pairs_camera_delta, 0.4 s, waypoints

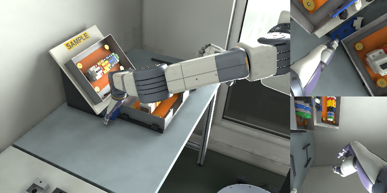R 272 -200 1378, -33 -21 92, -89 -25 -38, 17, tips 15 24 124, 15 69 126, 7 43 74, -10 41 66, -22 39 59. L -77 97 1214, 50 77 40, 78 -19 -60, 30, tips 56 -104 74, 27 -144 96, 5 -153 102, -18 -145 98, -39 -121 88. Base. Camera 837, 0 -81 -59

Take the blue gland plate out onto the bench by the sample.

R: position x=+0 y=+0 z=+0 grip=-1 thumb thumb_x=+0 thumb_y=+0 thumb_z=+0 index index_x=+0 index_y=+0 index_z=+0 middle middle_x=+0 middle_y=+0 middle_z=+0 little little_x=+0 little_y=+0 little_z=+0 | L: position x=+1 y=-8 z=-3 thumb thumb_x=+0 thumb_y=+0 thumb_z=+0 index index_x=+0 index_y=+0 index_z=+0 middle middle_x=+0 middle_y=+0 middle_z=+0 ring ring_x=+0 ring_y=+0 ring_z=+1 little little_x=+0 little_y=-2 little_z=-3 | base forward=+0 left=+0 turn_left=+0.0
